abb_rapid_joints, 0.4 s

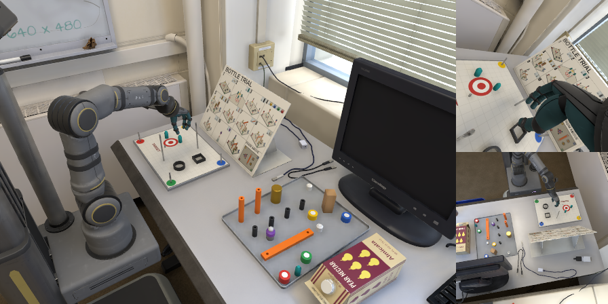R joints -1 -4 31 115 -8 32 16, 423 226 878, 1 1 -100, 93 37 1, 28, tips 12 19 105, 20 60 105, 5 59 105. Torso joints 365. Base. Camera 16 -747 1541, 43 68 -60, 84 -54 -1
MoveAbsJ [-1.1,-4.1,30.6,115.3,-8.1,31.6,16.4], vmax, fine, tool0;
g_MoveTo 27.9;
Set_thumb [12.2,19.0,104.5];
Set_index [20.3,59.5,105.4];
Set_middle [5.2,59.4,105.5];
Set_torso [365.0];
Set_base [0.0,0.0,0.0];

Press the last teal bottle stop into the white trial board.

MoveAbsJ [3.0,-13.6,18.2,122.8,2.3,33.2,3.3], vmax, fine, tool0;
Set_thumb [12.4,18.8,104.5];
Set_base [0.2,0.0,0.0];
